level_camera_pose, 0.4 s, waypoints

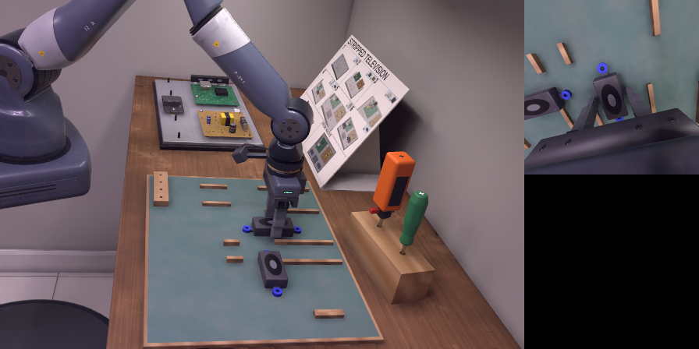R 109 605 900, 0 100 1, -17 -1 99, 54. Base. Camera 635, 7 48 87, 99 -14 0
R527651475500600501483499599054 B500500500

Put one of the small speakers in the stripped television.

R527651475500600501483499599001
